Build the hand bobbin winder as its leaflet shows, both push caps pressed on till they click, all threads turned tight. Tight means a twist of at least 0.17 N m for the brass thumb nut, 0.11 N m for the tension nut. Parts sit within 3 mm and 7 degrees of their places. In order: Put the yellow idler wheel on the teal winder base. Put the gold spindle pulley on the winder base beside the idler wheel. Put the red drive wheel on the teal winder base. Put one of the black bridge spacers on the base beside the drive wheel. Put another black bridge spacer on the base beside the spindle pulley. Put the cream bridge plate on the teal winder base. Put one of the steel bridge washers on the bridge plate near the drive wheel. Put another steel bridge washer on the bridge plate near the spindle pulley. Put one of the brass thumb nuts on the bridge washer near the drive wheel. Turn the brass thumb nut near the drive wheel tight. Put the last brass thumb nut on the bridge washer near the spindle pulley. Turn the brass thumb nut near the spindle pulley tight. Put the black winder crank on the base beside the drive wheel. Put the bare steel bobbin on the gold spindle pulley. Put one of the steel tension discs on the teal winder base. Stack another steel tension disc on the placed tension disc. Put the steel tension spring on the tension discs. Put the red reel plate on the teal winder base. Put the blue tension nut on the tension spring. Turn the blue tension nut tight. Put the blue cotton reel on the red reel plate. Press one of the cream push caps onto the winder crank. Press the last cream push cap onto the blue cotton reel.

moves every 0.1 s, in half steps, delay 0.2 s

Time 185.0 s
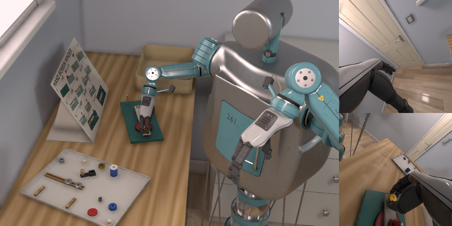C533 R488782651500600500468500405017t513531624i524561625m507563626e562721677 L553670461500600500576500565096t515512623i521394624m504394625e623667452

R498498501501524502500
R498498501501548502500
R500498500500560500500
R500498500500558500500
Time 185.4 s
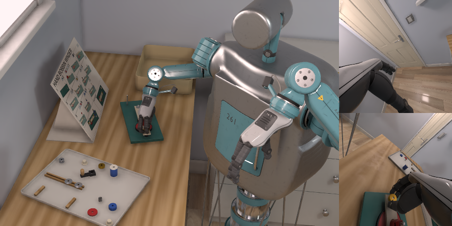C533 R488783651500600500452500412016t513531624i524561625m505562626e567722675 L553670461500600500576500565096t515512623i521394624m504394625e623667452

R498498501500556500500
R498496501500554500500t508528489
R500496500501550502500e536524450
R500498500501546502500
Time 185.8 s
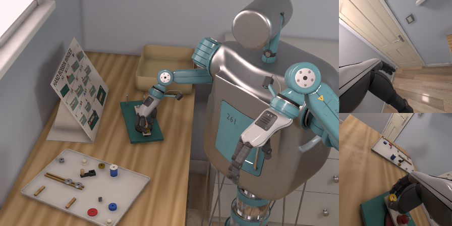C533 R488782651500600500421500439015t511531624i525561625m505562625e576725667 L553670461500600500576500565096t515512623i521394624m504394625e623667452

R500496500500540500500t511528489
R500496500500534500500e517510470
R500498500500522500500
hold
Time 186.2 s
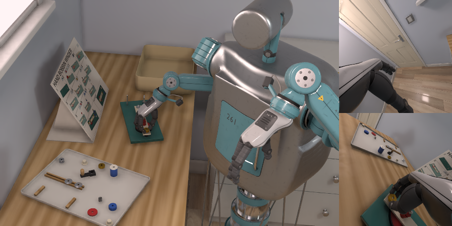C533 R488782650500600500407500464015t511531624i525561625m505562625e581729658 L553670461500600500576500565096t515512623i521394624m504394625e623667452

hold
Rt513528488i496487495
R500496500
Rt507515496i498494498m500492497
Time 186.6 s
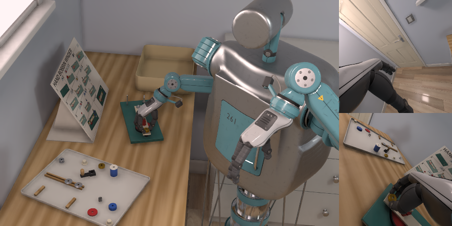C533 R488782650500600500406500467015t511531624i525561625m505562625e581730657 L553670461500600500576500565096t515512623i521394624m504394625e623667452

Rt499500500i501500500m500499500
Rt499499500i501500500m500501500
Rt500499500i501501500m500502500
Rt501499500i500502500m500502500
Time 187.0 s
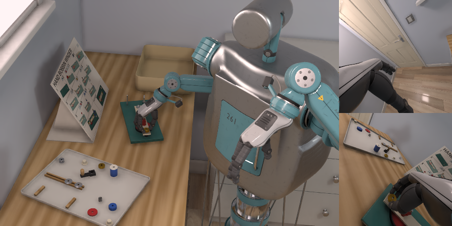C533 R488782650500600500406500467018t510529624i525562625m505563626e581730657 L553670461500600500576500565096t515512623i521394624m504394625e623667452

Rt501498500i500503500m500503500
Rt503494500i500508500m500506500
Rt503495500i499507500m501505499
Rt503497500i499504500
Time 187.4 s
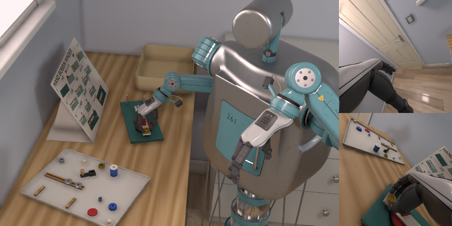C533 R488782650500600500405500468025t511527624i525566625m505567626e581730657 L553670461500600500576500565096t515512623i521394624m504394625e623667452

Rt502499500
Rt502500500
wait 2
R495476496e498480529
R488454486e492476539
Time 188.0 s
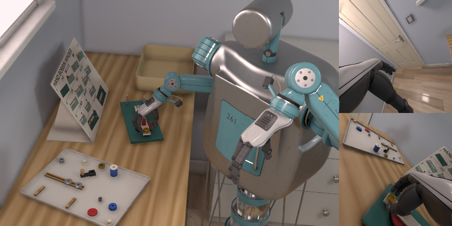C533 R488782650500600500405500468031t515524624i524570625m506570625e581730657 L553670461500600500576500565096t515512623i521394624m504394625e623667452

R469454460500506500500e470508519
R446466436500512500500i500501500m500501500e444546495
R432482419500514500500e420552501
R427494415500516500500t500499500e403542511
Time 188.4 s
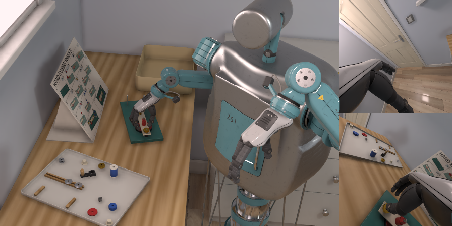C533 R482774643500600500404500472032t515524624i524570625m506570625e575731661 L553669461500600500576500565096t515512623i521394624m504394625e623667452

R427498415498516501500e398548493
R427500415498516501500e398560461
R427508415500514500500e404560439
R428520417500514500500e413550430
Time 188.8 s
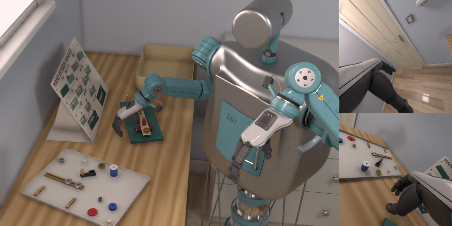C533 R467773625500600500401500483033t515523624i524571625m506571625e554742659 L553670461500600500576500565096t515512623i521394624m504394625e623667452

R434534423500512500500
R442544429500512500500
R458544446498508501500
R473536465499506503500
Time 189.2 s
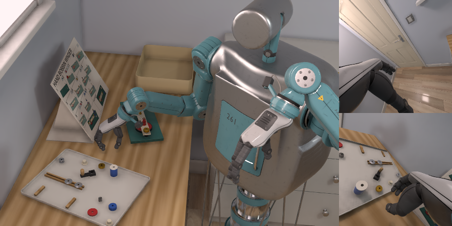C533 R454778610501600500400501491033t515523624i524571625m506571625e541750647 L553670461500600500576500565096t515512623i521394624m504394625e623667452

R487522485
hold
hold
hold
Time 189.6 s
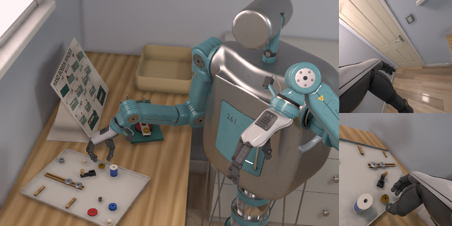C533 R449784604500600500400500495033t515523624i524571625m506571625e536752639 L553670461500600500576500565096t515512623i521394624m504394625e623667452

hold
R501512493499500498500
R500526484
R501532486e499500503
R502528495e500498512
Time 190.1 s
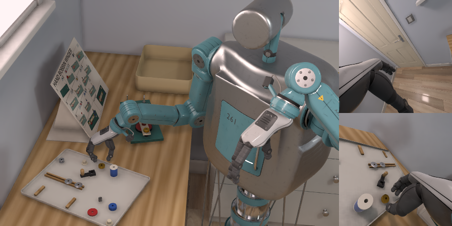C533 R449786603500600500400500495033t515523624i524571625m506571625e536753638 L553670461500600500576500565096t515512623i521394624m504394625e623667452

R501518502e501498506
hold
hold
Rt500502500i500498500m500498500
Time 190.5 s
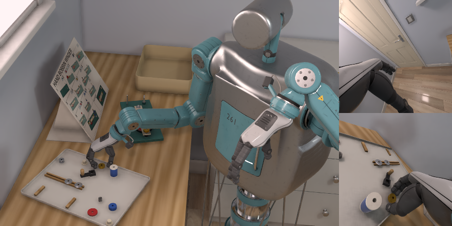C533 R449791602500600500400500495033t515523624i524571625m506571625e536753639 L553669461500600500576500565096t515512623i521394624m504394625e623667452

Rt500505500i500496500m500495500
hold
Ri500496500m500495500
Rt500504500i500496500m500495500
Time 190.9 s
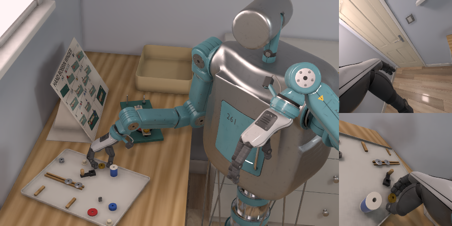C533 R449791602500600500400500495028t515525624i524568625m506568625e536753639 L553670461500600500576500565096t515512623i521394624m504394625e623667452

Rt500504500i500496500m500495500
Rt500504500i500496500m500495500
Rt501500500i500496500m501500500
Rt500501500i499500500m500499500
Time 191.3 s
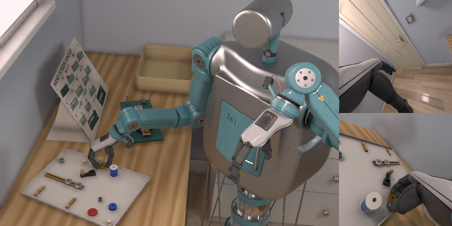C533 R449791602500600500400500495020t515528625i524564625m506562626e536753639 L553670461500600500576500565096t515512623i521394624m504394625e623667452

Rt501511497i499497499m500495498
Rt502521494i498493498m499490496
Rt503528490i498488496m499487494
Rt502525491
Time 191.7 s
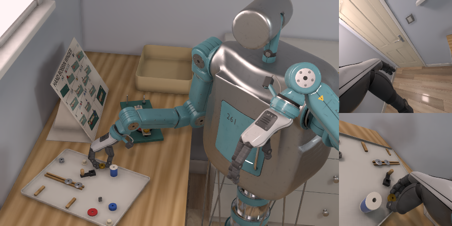C533 R449791602500600500400500495019t515529624i524563625m507562626e536753639 L553670461500600500576500565096t515512623i521394624m504394625e623667452

Rt502525491i498487496m499486494
hold
hold
hold
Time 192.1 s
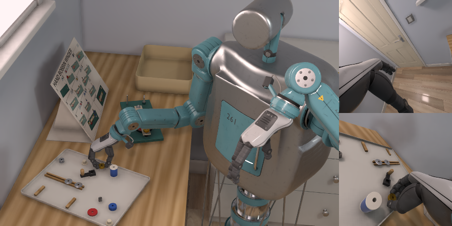C533 R449791602500600500400500495017t515531624i524563625m506561625e536753639 L553670461500600500576500565096t515512623i521394624m504394625e623667452

R500490500
R501478502500498500500
R505468520500490500500
R512462542500480500500
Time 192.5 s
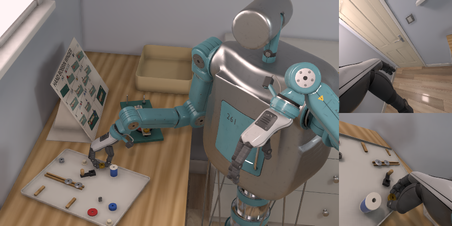C533 R449790602500600500400500495016t515530624i524562625m505561625e536753639 L553670461500600500576500565096t515512623i521394624m504394625e623667452

R516458562500470500500
R519452574500464500500
R522448580500462500500
R522450580500462500500
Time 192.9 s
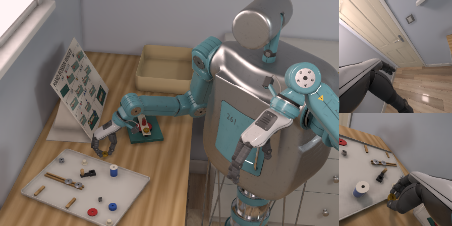C533 R452781611500600500402500479016t515530624i524562625m505561625e537748650 L553670461500600500576500565096t515512623i521394624m504394625e623667452

R522458580499462498500
R522466580499462498500
R522478580500462500500t501525491m500488495
R521488578500462500500e522450540
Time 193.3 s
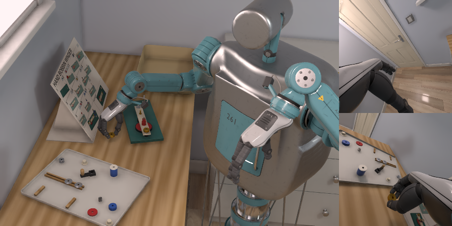C533 R456772628500600500412500452016t515530624i524562625m505561625e540735670 L553670461500600500576500565096t515512623i521394624m504394625e623667452

R521496578500462500500
R522500580499462498500
R523502581500460500500
R522500580500460500500
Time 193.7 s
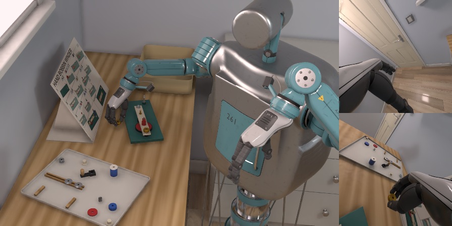C533 R461769645500600500429500430016t514530624i524562625m506561626e545723679 L553670461500600500576500565096t515512623i521394624m504394625e623667452

R522502580502462499500
R521504578502462499500
R522508580502460499500
R522510580500460500500
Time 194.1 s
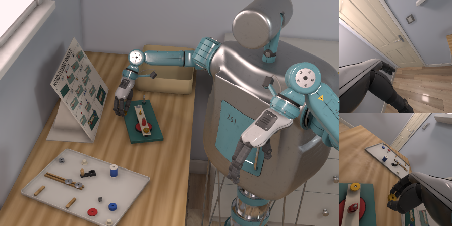C533 R466770664500600500454500411016t514531624i524562625m506561626e544717684 L553670461500600500576500565096t515512623i521394624m504394625e623667452

R522512580500462500500
R522514580502462499500
R522516580503460501500
R520518576503462501500
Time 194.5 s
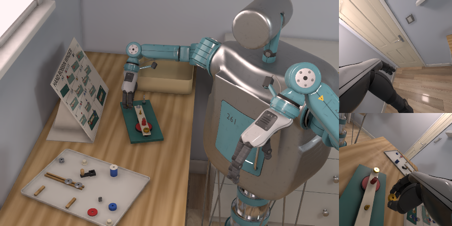C533 R471772681500600499481499402016t514531624i524562625m506561626e538713686 L553670461500600500576500565096t515512623i521394624m504394625e623667452

R516520562502470499500
R512524546502478499500
R507518526502488499500
Rt503522493i498489496m500488495
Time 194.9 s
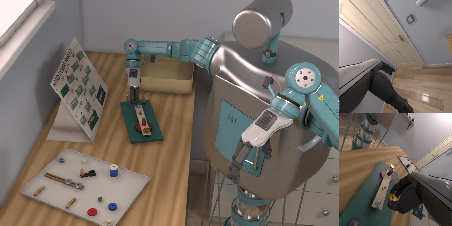C533 R474775693499600499501499400016t514531624i524562625m506561626e530711686 L553670461500600500576500565096t515512623i521394624m504394625e623667452

Rt503517495i499491497m500491496
hold
R500500500502500499500
Ri498492497
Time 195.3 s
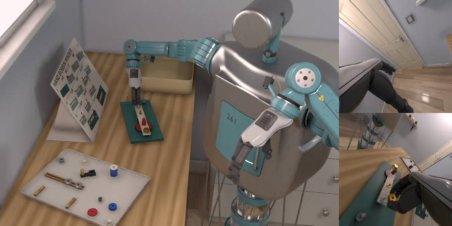C533 R474777695500600499505499400017t514530624i524562625m506561626e527711686 L553670461500600500576500565096t515512623i521394624m504394625e623667452

hold
hold
hold
R511508503498500501500
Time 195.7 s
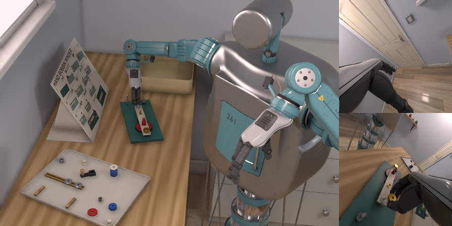C533 R474777695500600500505500400017t514530624i524562625m506561626e527711686 L553670461500600500576500565096t515512623i521394624m504394625e623667452

R520516507
R516512505498500501500
R505504502
hold
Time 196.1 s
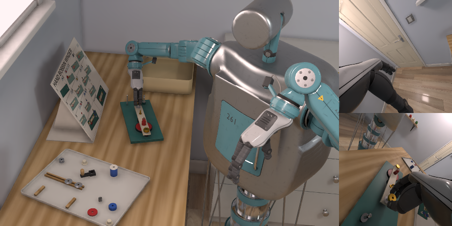C533 R477779696500600499505499400017t514530624i524562625m506561626e528711686 L553670461500600500576500565096t515512623i521394624m504394625e623667452

hold
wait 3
R501504497
R500510496
R501514497
